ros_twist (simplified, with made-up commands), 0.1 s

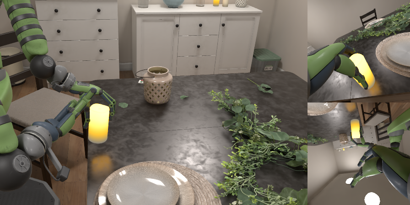R 518 -478 1116, 69 54 49, -23 80 -55, 35, tips 16 5 146, 15 77 144, 6 34 81. L 535 -232 900, 22 -10 -97, -96 -18 -20, 70, tips 15 5 146, 22 -81 145, 5 -81 145. Camera 549 -1157 1450, 17 87 -47, 98 -18 3

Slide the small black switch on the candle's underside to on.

right_twist: {linear: {x: 0.000, y: 0.000, z: 0.000}, angular: {x: 0.00, y: 0.00, z: 0.00}}
right_gripper: {position: 0.035}
right_thumb: {thumb_x: 0.000, thumb_y: 0.000, thumb_z: 0.000}
right_index: {index_x: 0.000, index_y: 0.000, index_z: 0.000}
right_middle: {middle_x: 0.000, middle_y: 0.000, middle_z: 0.000}
left_twist: {linear: {x: -0.022, y: 0.017, z: -0.130}, angular: {x: 0.27, y: -0.13, z: 0.00}}
left_gripper: {position: 0.055}
left_thumb: {thumb_x: 0.000, thumb_y: 0.000, thumb_z: 0.000}
left_index: {index_x: 0.006, index_y: -0.011, index_z: 0.008}
left_middle: {middle_x: -0.010, middle_y: -0.008, middle_z: 0.006}
